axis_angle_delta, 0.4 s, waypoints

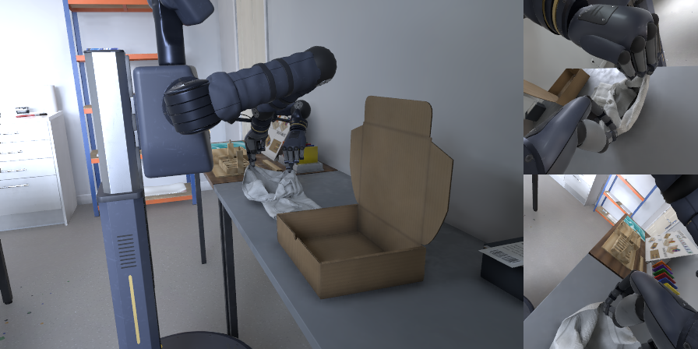R 312 216 116, 0 0 -100, 0 100 0, 0, tips 15 40 123, 17 54 124, 7 45 63, -10 43 56, -22 42 51. L 441 187 89, 0 0 -100, 58 81 0, 0, tips 14 -41 123, 17 -53 124, 6 -45 63, -10 -43 56, -22 -42 51. Base. Camera -38 -1119 433, 27 93 -25, 96 -28 -4

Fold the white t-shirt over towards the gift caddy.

right position: 0.0 3.5 -3.4; rotation: 0.28 -0.33 -0.90 0.8; thumb: 0.4 3.1 -1.6; index: 0.6 -2.9 -1.6; middle: 0.0 0.0 0.0; ring: 0.0 0.0 0.1; little: 0.0 0.0 0.0
left position: 0.1 2.6 -2.4; rotation: 0.21 0.08 0.97 2.9; thumb: 0.3 -2.0 -0.9; index: 0.4 1.9 -0.9; middle: 0.0 0.0 0.0; ring: 0.0 0.0 0.0; little: 0.1 0.1 0.1
base: 0.0 0.0 0.0
